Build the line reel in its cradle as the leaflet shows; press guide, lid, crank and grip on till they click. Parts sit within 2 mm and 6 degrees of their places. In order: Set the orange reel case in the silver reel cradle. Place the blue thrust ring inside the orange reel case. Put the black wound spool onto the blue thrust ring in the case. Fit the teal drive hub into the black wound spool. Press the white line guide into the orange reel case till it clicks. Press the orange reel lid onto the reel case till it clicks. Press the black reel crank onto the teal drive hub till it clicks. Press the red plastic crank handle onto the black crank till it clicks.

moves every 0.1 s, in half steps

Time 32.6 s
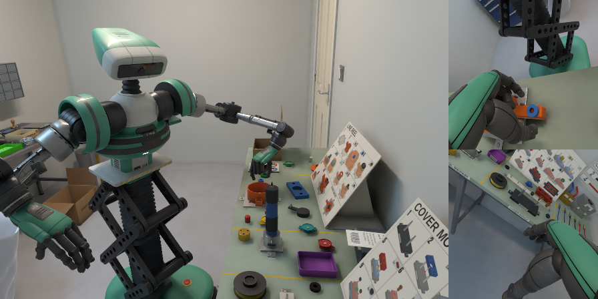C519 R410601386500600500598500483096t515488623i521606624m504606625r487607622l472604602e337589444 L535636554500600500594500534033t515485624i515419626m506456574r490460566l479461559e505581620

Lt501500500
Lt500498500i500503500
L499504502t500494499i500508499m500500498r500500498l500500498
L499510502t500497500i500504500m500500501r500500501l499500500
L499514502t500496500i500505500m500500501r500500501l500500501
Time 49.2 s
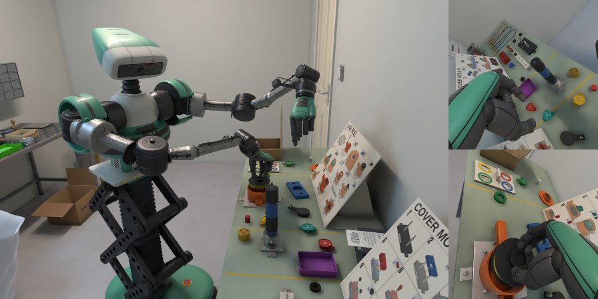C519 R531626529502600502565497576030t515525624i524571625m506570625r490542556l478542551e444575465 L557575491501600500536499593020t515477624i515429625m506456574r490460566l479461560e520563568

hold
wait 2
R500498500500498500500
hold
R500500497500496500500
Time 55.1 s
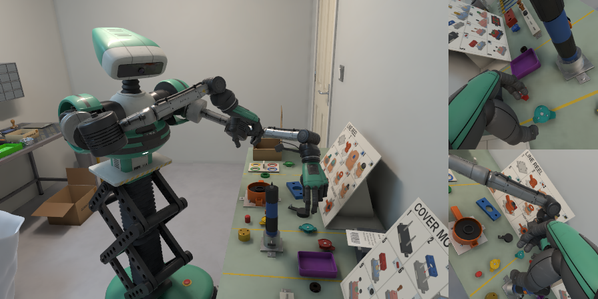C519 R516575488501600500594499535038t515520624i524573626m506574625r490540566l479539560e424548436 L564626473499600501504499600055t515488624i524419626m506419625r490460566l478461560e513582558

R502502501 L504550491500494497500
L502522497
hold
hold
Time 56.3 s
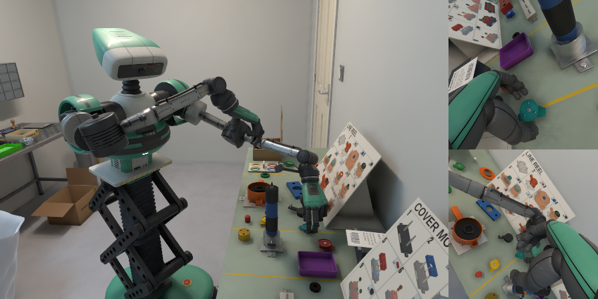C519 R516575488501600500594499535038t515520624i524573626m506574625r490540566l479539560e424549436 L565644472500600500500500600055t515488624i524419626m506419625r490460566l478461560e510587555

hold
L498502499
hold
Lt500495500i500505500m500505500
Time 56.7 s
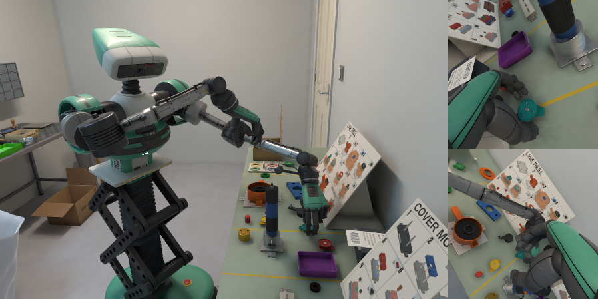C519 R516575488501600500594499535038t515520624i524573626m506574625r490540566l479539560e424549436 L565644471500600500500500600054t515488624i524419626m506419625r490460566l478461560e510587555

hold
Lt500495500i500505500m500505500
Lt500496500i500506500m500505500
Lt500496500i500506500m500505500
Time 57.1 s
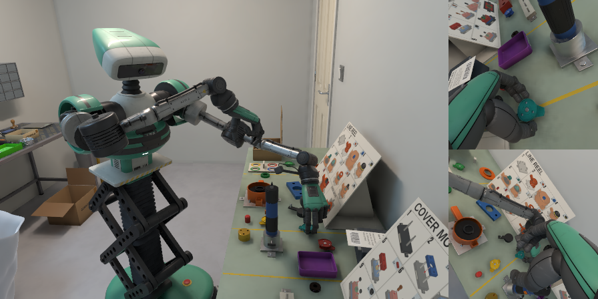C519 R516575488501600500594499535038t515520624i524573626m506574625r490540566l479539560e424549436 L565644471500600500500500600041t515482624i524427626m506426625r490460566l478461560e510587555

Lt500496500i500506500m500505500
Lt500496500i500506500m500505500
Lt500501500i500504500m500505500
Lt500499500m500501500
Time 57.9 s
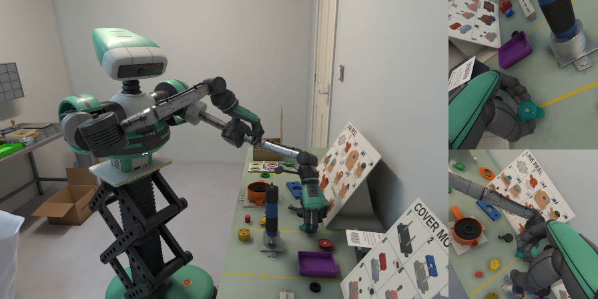C519 R516575488501600500594499535038t515520624i524573626m506574625r490540566l479539560e424549436 L565644471500600500500500600032t515478624i524431626m506431625r490460563l479461557e509587555

Li498513497m500511497r500500497l501500498
L500488500r500500497l500500498
L499470502r500500497l500500498
L491454516497498500500
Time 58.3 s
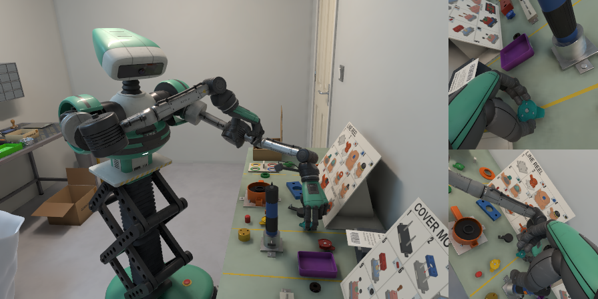C519 R516575488501600500594499535038t515520624i524573626m506574625r490540566l479539560e424549436 L564641471500600500500500600032t515478624i524432626m506431625r490460560l479460554e510587556

L476450544r500499497l500499498e518518592
L459454571500496500500
L447460588502496501500
L441466593500496503500t503478494r499499499l500499498
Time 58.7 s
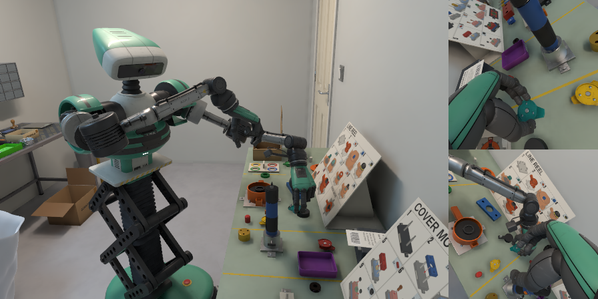C519 R516575488501600500594499535038t515520624i524573626m506574625r490540566l479539560e424549436 L556632486501600500497500600032t515478624i524432626m506431625r490459558l479459553e513591577

L442468596500496503500
L442470596500496503500
L442470596502496501500r500499499
L443476597502496501500
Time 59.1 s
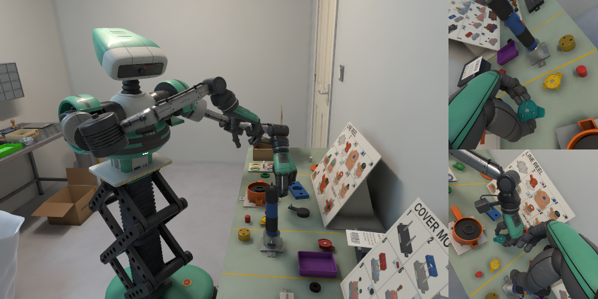C519 R516575488501600500594499535038t515520624i524573626m506574625r490540566l479539560e424549436 L545626505501600500494500600032t516478624i524432626m506431625r490458556l478458551e510590601

L443484597500496503500e472448615
L444494595500496503500
L445502591499496502500
L455512574
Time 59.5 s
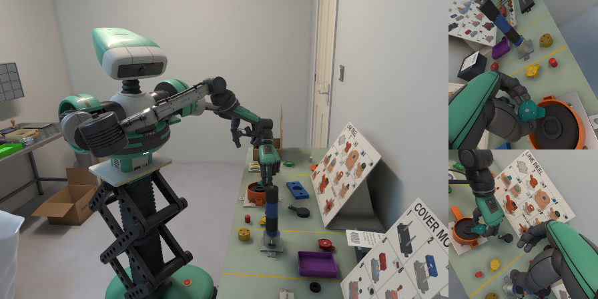C519 R516575488501600500594499535038t515520624i524573626m506574625r490540566l479539560e424549436 L534626523501600499491501600032t516478624i524432626m506431625r490458556l478458551e504577624

L471522548502498501500
L488522524
L497514508
hold
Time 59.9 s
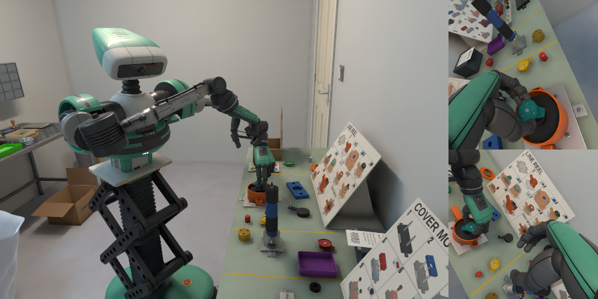C519 R516575488501600500594499535038t515520624i524573626m506574625r490540566l479539560e424549436 L531629527500600500491500600032t516478624i524432626m506431625r490458556l478458551e501570630

hold
hold
L499498504499500502500
L499500509497500500500
L499502509497500500500
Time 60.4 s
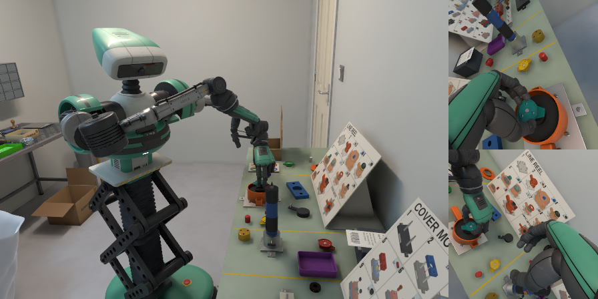C519 R516575488501600500594499535038t515520624i524573626m506574625r490540566l479539560e424548436 L531629528500600499490501600032t516478624i524432626m506431625r490458556l478458551e501568630

L498504503
L499506502
L500508500
L500510500
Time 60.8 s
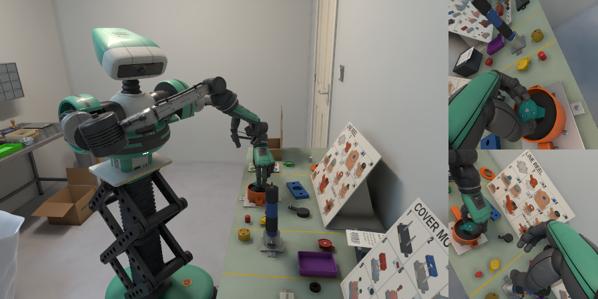C519 R516575488501600500594499535038t515520624i524573626m506574625r490540566l479539560e424548436 L531630529499600498491502600032t516478624i524432626m506431625r490458556l478458551e500568631

L500508500
L500508500
L500508500
L497508500
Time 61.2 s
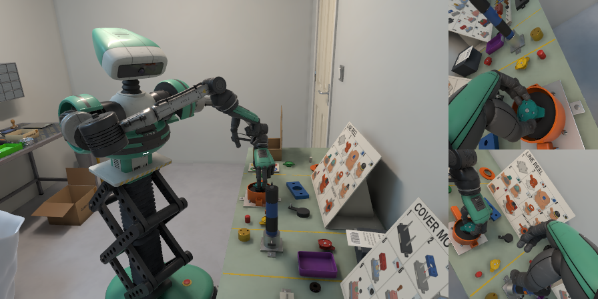C519 R516575488501600500594499535038t515520624i524573626m506574625r490540566l479539560e424548436 L531632529500600498491502600032t516478624i524432626m506431625r490458556l478458551e500569630

hold
hold
L500504500
Lt501478494r500499499
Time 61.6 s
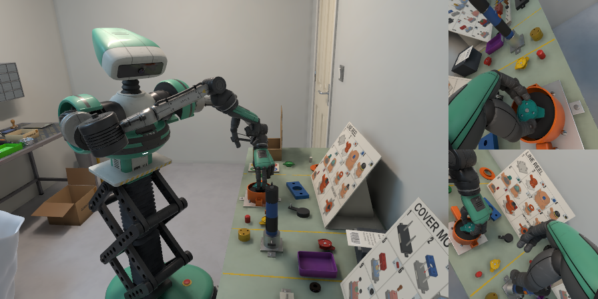C519 R516575488501600500594499535038t515520624i524573626m506574625r490540566l479539560e424548436 L531632529500600498491502600032t516478624i524432626m506432625r490458556l478458551e500569630

hold
hold
L497504500
hold
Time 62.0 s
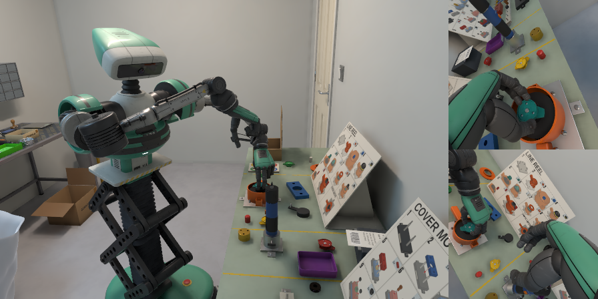C519 R516575488501600500594499535038t515520624i524573626m506574625r490540566l479539560e424548436 L531632529500600498491502600032t516478624i524432626m506432625r490457556l478458551e500569630

hold
hold
L497504500
L496504499
hold
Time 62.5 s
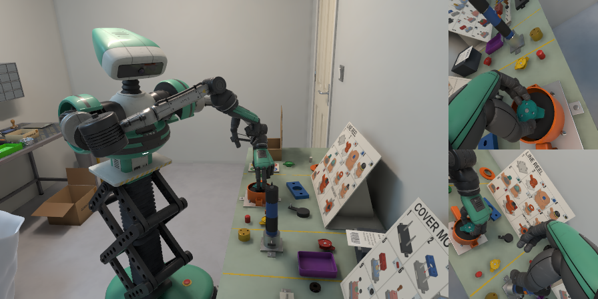C519 R516575488501600500594499535038t515520624i524573626m506574625r490540566l479539560e424548436 L530632529500600498490502600032t515478624i524432626m506432625r490457556l478458551e500569631

hold
L497504500
hold
hold
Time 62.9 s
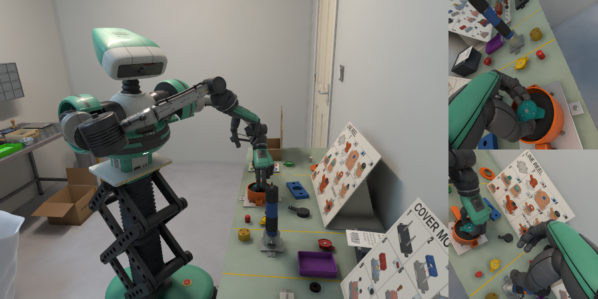C519 R516575488501600500594499535038t515520624i524573626m506574625r490540566l479539560e424548436 L530632529500600498490502600032t515478624i524432626m506432625r490457556l478458551e500569631

L497504500
L496504499
hold
hold
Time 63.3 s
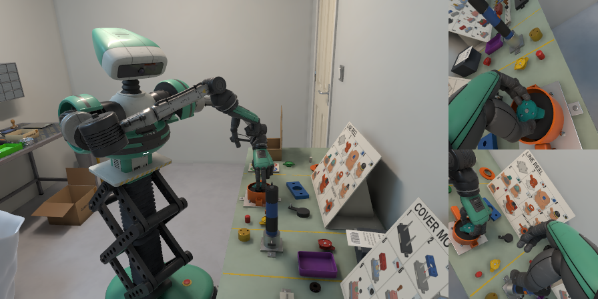C519 R516575488501600500594499535038t515520624i524573626m506574625r490540566l479539560e424548436 L530632528500600498490502600032t515478624i524432626m506432625r490457556l478458551e500569631

L497504500
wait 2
L497502500
L497498500
L497496500499500504500
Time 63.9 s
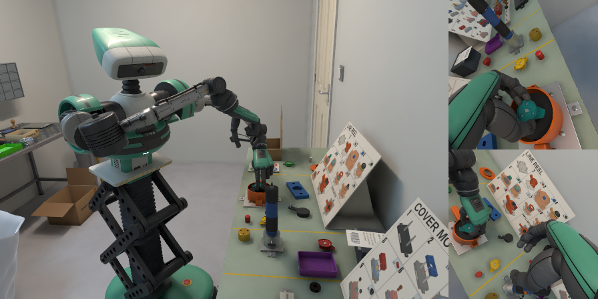C519 R516575488501600500594499535038t515520624i524573626m506574625r490540566l479539560e424549436 L530632529500600499491501600032t515478624i524432626m506431625r490457556l478458551e500569631

L500492500498498506500
L504494501497498510500
L506496502497496515500
L504500501497498515500
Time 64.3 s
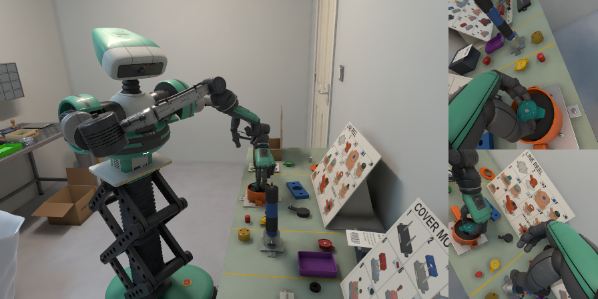C519 R516575488501600500594499535038t515520624i524573626m506574625r490540566l479539560e424548436 L530631529491600497488502599032t515478624i524432626m506431625r490457556l478458551e500569630

L503502500
L500506500
L500506500500498500500t503478495i498513496m500510496
L499506502
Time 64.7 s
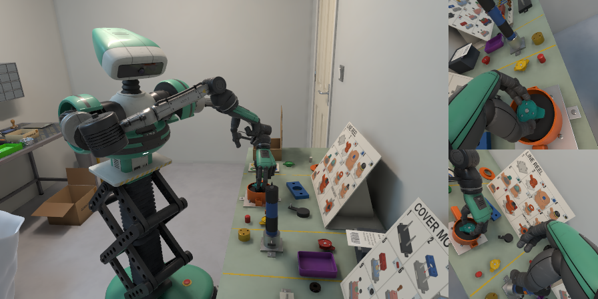C519 R516575488501600500594499535038t515520624i524573626m506574625r490540566l479539560e424548436 L530632528489599496488503599032t515479624i524432626m506432625r490457556l478458551e501570630

hold
hold
hold
L499500502501502498500
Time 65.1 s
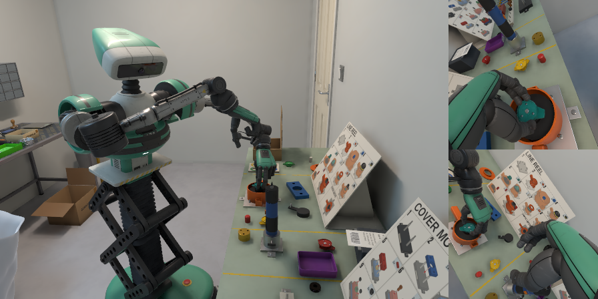C519 R516575488501600500594499535038t515520624i524573626m506574625r490540566l479539560e424548436 L530632529489599496488503599032t515479624i524433625m506432625r490457556l478458551e500570630

L499498502503502495500
L498498499505504489500
L497498498506504485500
hold
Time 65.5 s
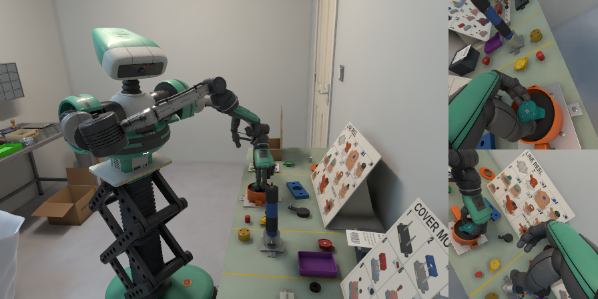C519 R516575488501600500594499535038t515520624i524573626m506574625r490540566l479539560e424548436 L530632529497600499490501600032t515479624i524433625m506432625r490457556l478458551e501570630

hold
hold
hold
L502502501
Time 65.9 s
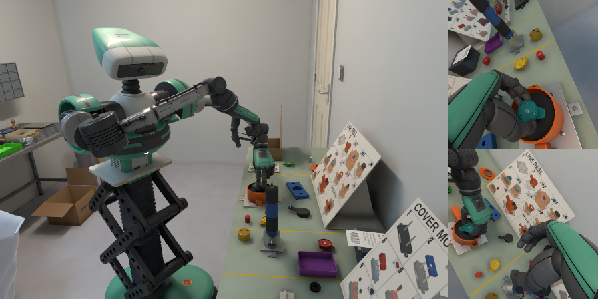C519 R516575488501600500594499535038t515520624i524573626m506574625r490540566l479539560e424548436 L530632529497600499490501600032t515479624i524433625m506432625r490457556l478458551e501570630

L499504502
L499506502
hold
L500502500
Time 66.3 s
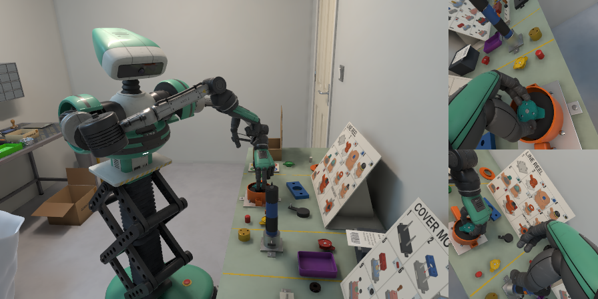C519 R516575488501600500594499535038t515520624i524573626m506574625r490540566l479539560e424548436 L530633529497600499490501600032t515479624i524433625m506432625r490457556l478458551e501570630

hold
hold
L500500500t503477494i498511497m500508498
hold
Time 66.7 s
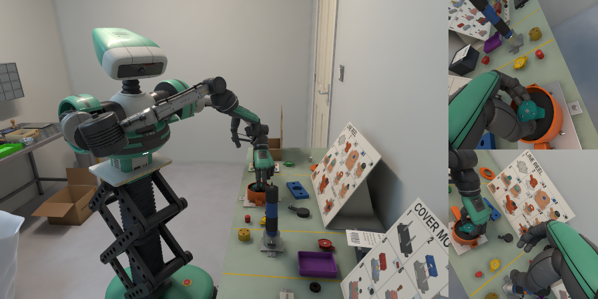C519 R516575488501600500594499535038t515520624i524573626m506574625r490540566l479539560e424548436 L530633529497600499490501600032t515479624i524432626m506432625r490457556l478458551e501570630

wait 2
L498500499
hold
L500502500t501488498i499506499m500505499
Lt499500500i500501500m500501500
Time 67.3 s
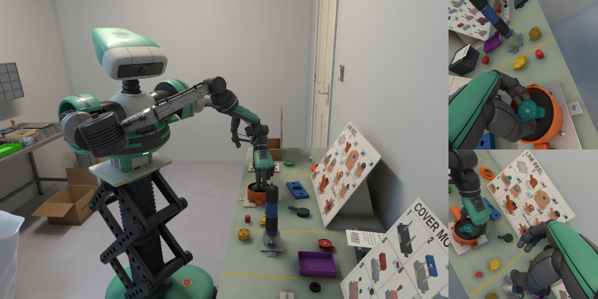C519 R516575488501600500594499535038t515520624i524573626m506574625r490540566l479539560e424548436 L530633529497600499490501600033t516479624i524432626m506431626r490457556l478458551e501570630

Lt500501500i500499500m500499500
L500500500501500498500t500501500i500498500m500498500
Lt500501500i500498500m500498500
L498500499t500502500i500498500m500497500
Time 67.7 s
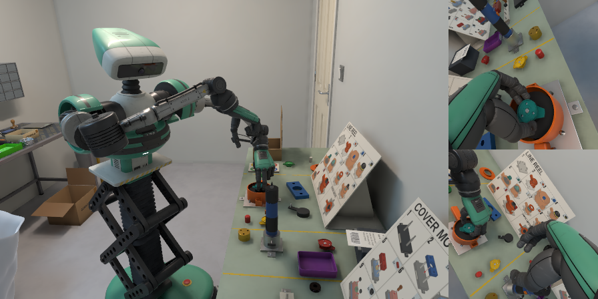C519 R516575488501600500594499535038t515520624i524573626m506574625r490540566l479539560e424548436 L530633529498600500490500600037t515481625i524429626m506429626r490457556l478458551e501570630

Lt500504500i500494500m500495500r500501504l500501503
Lt500502500
Lt500499500r500502507l501502506
Li500500499
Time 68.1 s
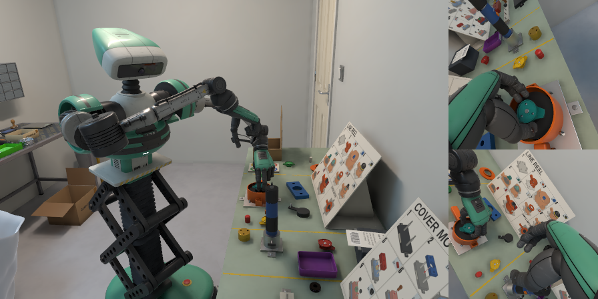C519 R516575488501600500594499535038t515520624i524573626m506574625r490540566l479539560e424548436 L530633528498600500490500600045t515483625i524424626m506425626r490459560l478460555e501571630

L500494500r500500503l500500503
L500486500r500500502l500500502
L500478500r500500502l500500502
L500474500
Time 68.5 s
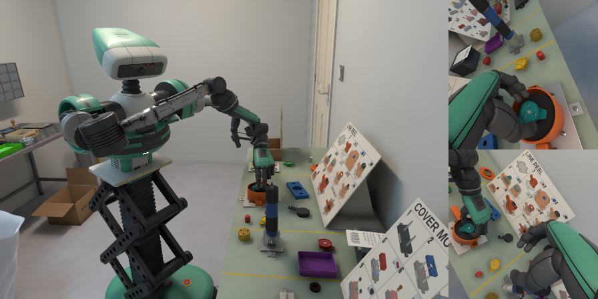C519 R516575488501600500594499535038t515520624i524573626m506574625r490540566l479539560e424548436 L530631528498600500490500600043t515482625i524425625m506424626r490459565l478461559e501570630

L500478500r500500501
L500486500
hold
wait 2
Lt499501500i499498501m500501499
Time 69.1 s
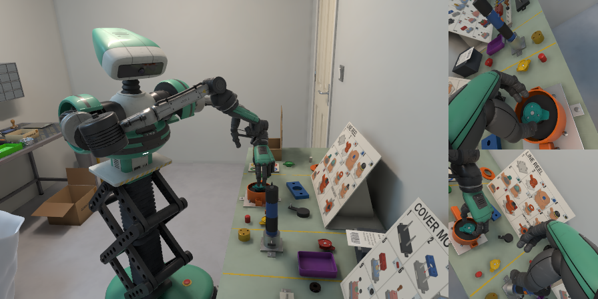C519 R516575488501600500594499535038t515520624i524573626m506574625r490540566l479539560e424548436 L530628529498600500490500600043t515482625i524425625m506424626r490459565l478461559e501568630

Lt499507501i498491502m499510495
Lt499518501i495481501m499523480
Lt500525499i494476498m500528462
Lt501522497i494480496m501519458
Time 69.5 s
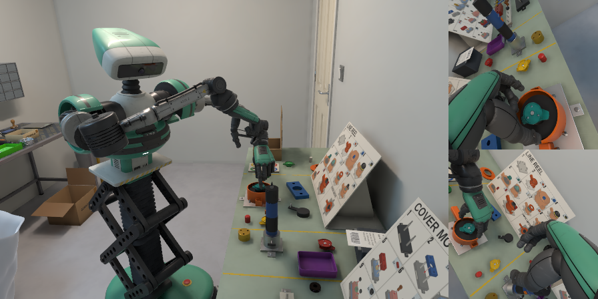C519 R516575488501600500594499535038t515520624i524573626m506574625r490540566l479539560e424548436 L530628529498600500490500600062t515503625i518401626m505453594r490459565l478461559e501568630

Lm501508476
Li498496499m501501490
Lm500500496
hold
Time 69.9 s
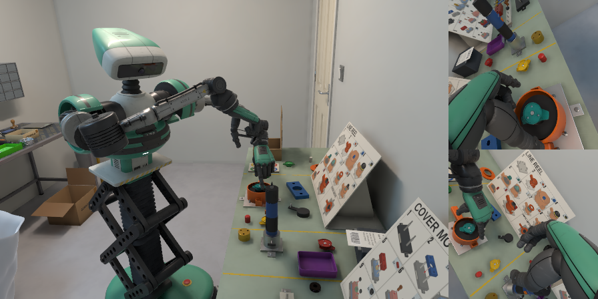C519 R516575488501600500594499535038t515520624i524573626m506574625r490540566l479539560e424548436 L530628529498600500490500600072t515512623i515394623m506456576r490459565l478461559e501568630

Lm500500498
R500496500 L502500501t500492502i500502501
R500482500 L512498511500490500500t500486502i500508502
R500464500 L527496524500478500500t500484501i500511501
R500450500 L549494542500462500500t500488500i500512501
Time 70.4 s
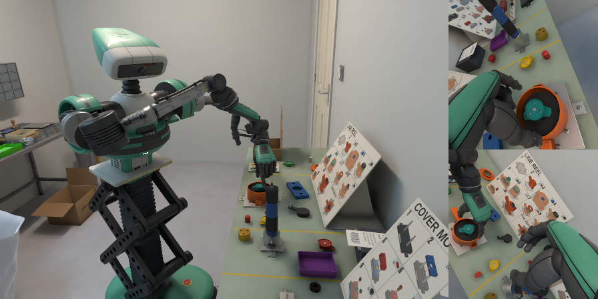C519 R516572488501600500594499535038t515520624i524573626m506574625r490540566l479539560e424547437 L533628531498600500484500599055t516499625i515403626m506456574r490459565l478461559e500566631

R498448499499500502500 L567492555501450498500t500490500i500512500
R498462499 L579492566503442500500t499488500i499512500
L582490568503438500500t500485500i500511500
R500498500 L583490569503436500500t500489500i500512500
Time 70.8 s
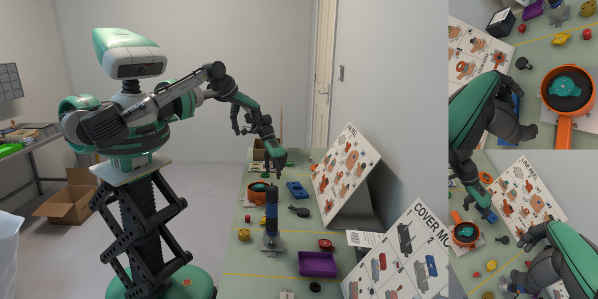C519 R516564488500600500594500535038t515520624i524573626m506574625r490540566l479539560e425544438 L547627543498600500448499586032t515484625i515418625m506456574r490459565l478461559e497554635

L583490566501436498500t500493500i500512500
L582492568501436498500t500498499i500505499
L581492570503436500500t500502500i500502500
L578492573503436500500t500500499i500502500
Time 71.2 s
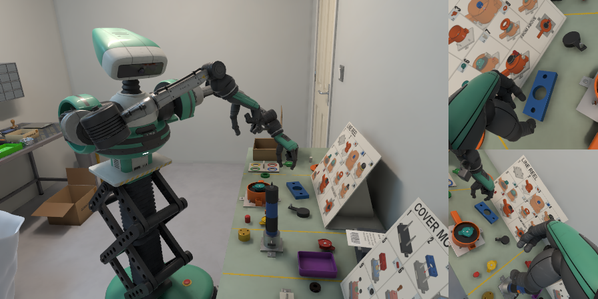C519 R516565488500600500594500535038t515520624i524573626m506574625r490540566l479539560e425544438 L564625556498600500417498555022t515478624i515427625m506456574r490459565l478461559e496550635

L574494575502436497500t501491498i501511498m500500498r500500499l501500499
L570498577502438497500t500500501i500501500m499500500r500500501l501500500
L566500579503438500500t500494499i500506499m500500499r500500499l500500499
L561502583503436500500t499503501i499496501m500500501r500500501l500500501
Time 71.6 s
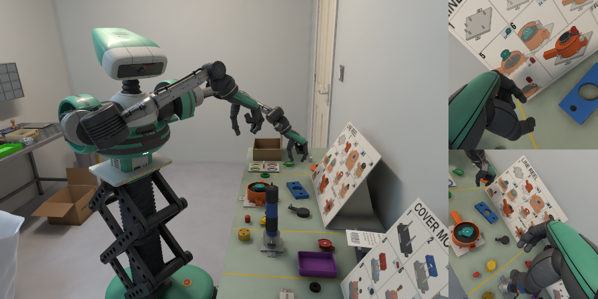C519 R516565488500600500594500535038t515520624i524573626m506574625r490540566l479539560e425544438 L578625572498600500401498515016t515475624i516432625m506457573r490459565l479461559e497553635

L558504588501436498500
L553506591501436498500
L551506595503436500500i500499500
L549508594503436500500
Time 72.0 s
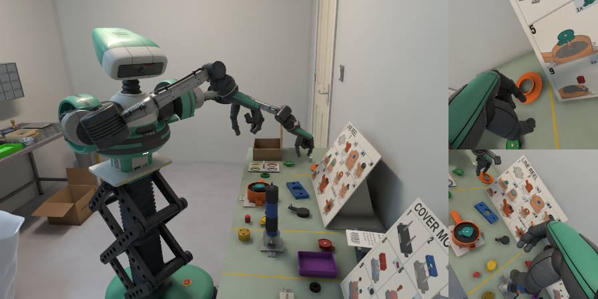C519 R516565488500600500594500535038t515520624i524573626m506574625r490540566l479539560e425544438 L590626590499600500405499470019t515477624i515430625m506457574r490459566l479461560e499559633

L548510595503436500500
L548508595501436498500
L548510595501438498500
L546510591501440498500
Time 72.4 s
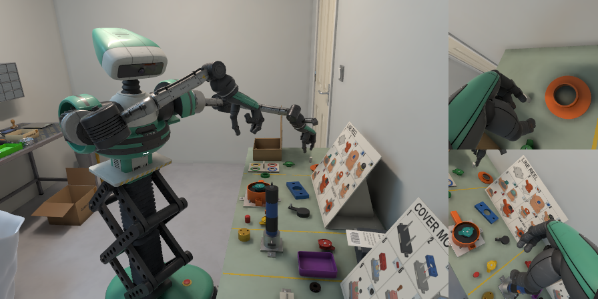C519 R516565488500600500594500535038t515520624i524573626m506574625r490540566l479539560e425544438 L600627610499600499426499432019t515477624i515430625m506457574r490459566l479461560e503571627

L541512583503444500500
L530520558503458500500
L515528530503476500500
L505522511
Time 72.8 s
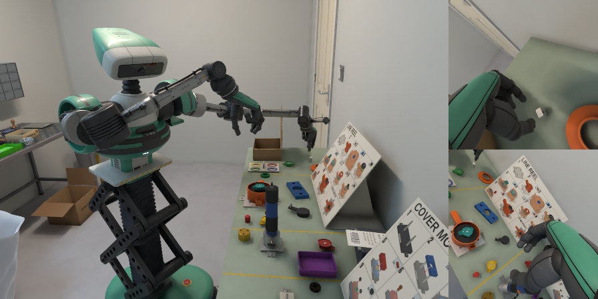C519 R516565488500600500594500535038t515520624i524573626m506574625r490540566l479539560e425544438 L606630622499600500449499414019t515477624i515430625m506457574r490459566l479461560e509578616

hold
L501500498500500500500
hold
hold
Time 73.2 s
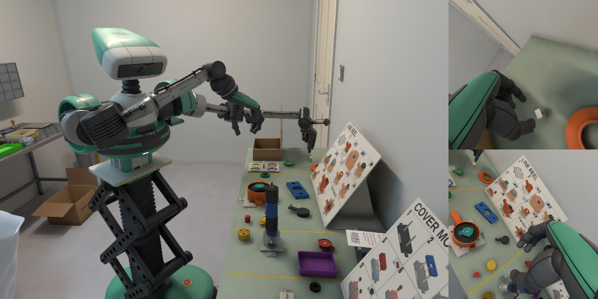C519 R516565488500600500594500535038t515520624i524573626m506574625r490540566l479539560e425544438 L606632623499600500451500413019t515477624i515430625m506457574r490459566l479461560e509578614

hold
L500518500501502498500
L500534500
L500546497498504499500
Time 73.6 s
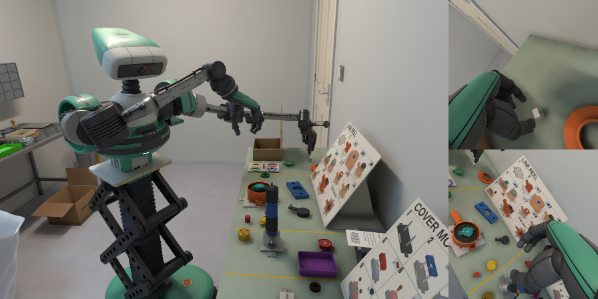C519 R516565488500600500594500535038t515520624i524573626m506574625r490540566l479539560e425544438 L606636623500600501450500413019t515477624i515430625m506457574r490459566l479461560e509580614

L501542498498502499500
L500534500
L500524500
hold
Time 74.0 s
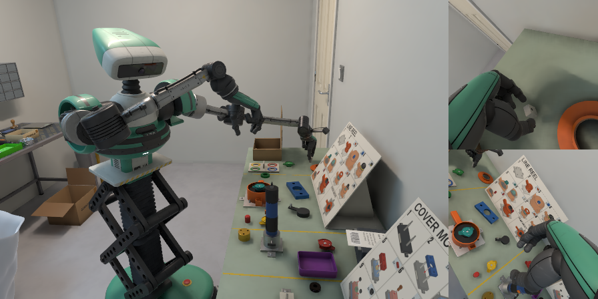C519 R516565488500600500594500535038t515520624i524573626m506574625r490540566l479539560e425544438 L607643623500600500449500414019t515477624i515430625m506457574r490459566l479461560e509582612

L498504499
hold
Lt500494500i500504500
hold
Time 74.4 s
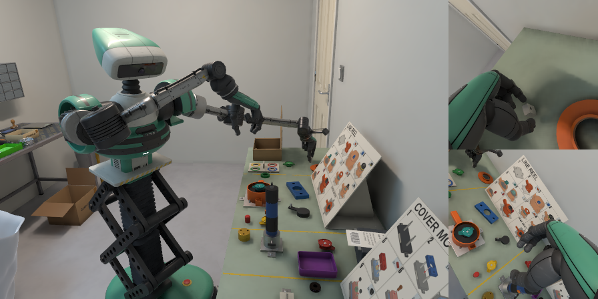C519 R516565488500600500594500535038t515520624i524573626m506574625r490540566l479539560e425544438 L606643622500600500449500414017t515476624i515431625m506457574r490459566l479461560e509582612

Lt500495500i500504500
Lt500495500i500505500
Lt500496500
Lt500496500i500505500
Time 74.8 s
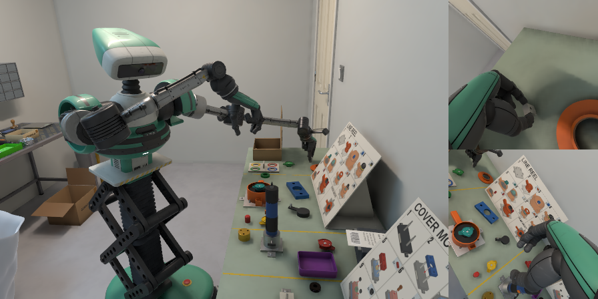C519 R516565488500600500594500535038t515520624i524573626m506574625r490540566l479539560e425544438 L606643622500600500449500414007t515469625i515436625m506457574r490459566l479461560e509582612

Lt500495500i500505500
Lt501492498i501508498
Lt503475489i505525489m500500498r500500497l500500498
Lt505460478i508538477m500500497
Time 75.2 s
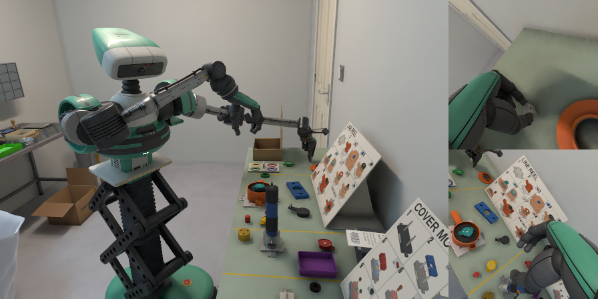C519 R516565488500600500594500535038t515520624i524573626m506574625r490540566l479539560e425544438 L606643622500600500449500414004t515466624i515439625m506457574r490459565l479461559e509582612

Lt506456474i509541474m500500497r500500497l501500497
Li509541474m500500497r500500497
L500488500i509542473m500500497r500500497l501499498
L501470498t507458475m500500497r500500497l500500498e501484513
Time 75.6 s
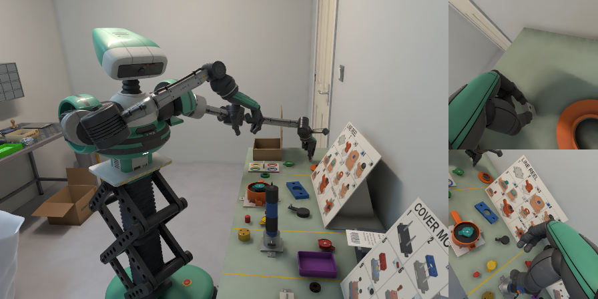C519 R516565488500600500594500535038t515520624i524573626m506574625r490540566l479539560e425544438 L606643622500600500449500414002t514464623i516438625m506456570r490459561l479460556e509582612

L490454486500506500500i509544472m500500497r500500497l500500498
L471450462500514500500
L452454436500520500500m500500497r500499497l500499498
L442462419500524500500
